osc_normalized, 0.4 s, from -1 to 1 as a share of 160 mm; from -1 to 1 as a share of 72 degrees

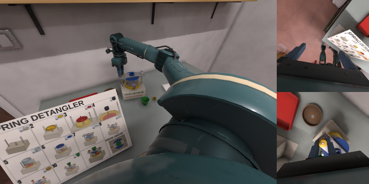R 552 -464 182, 1 1 -100, 35 -94 0, 25. L 463 230 390, 0 0 -100, 0 -100 0, 110. Base. Head -51 41. Camera 82 -65 551, 47 -58 -66, -78 -63 0

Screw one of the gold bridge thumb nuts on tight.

[0.000, 0.000, 0.000, 0.000, 0.006, -0.637, 0.63, 0.000, 0.000, 0.000, 0.000, 0.000, 0.000, -1.00, 0.000, 0.000, 0.000, 0.000, 0.000]
